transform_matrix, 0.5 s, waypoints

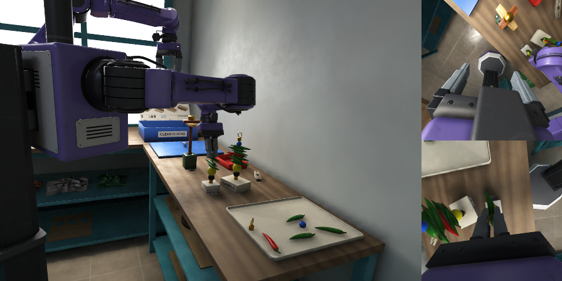R 509 -172 146, -19 -33 -93, -86 51 0, 14. L 523 92 443, 0 0 -100, 0 -100 0, 94. Base. Camera -279 -709 426, 80 56 -23, 58 -81 6
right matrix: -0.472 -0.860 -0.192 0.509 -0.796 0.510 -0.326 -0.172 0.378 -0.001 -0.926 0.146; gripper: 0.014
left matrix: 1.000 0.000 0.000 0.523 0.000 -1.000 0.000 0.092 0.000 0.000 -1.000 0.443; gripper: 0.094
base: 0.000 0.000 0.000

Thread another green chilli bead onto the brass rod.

right matrix: -0.474 -0.860 -0.187 0.508 -0.799 0.510 -0.319 -0.171 0.370 -0.002 -0.929 0.137; gripper: 0.026
left matrix: 1.000 0.000 0.000 0.523 0.000 -1.000 0.000 0.092 0.000 0.000 -1.000 0.444
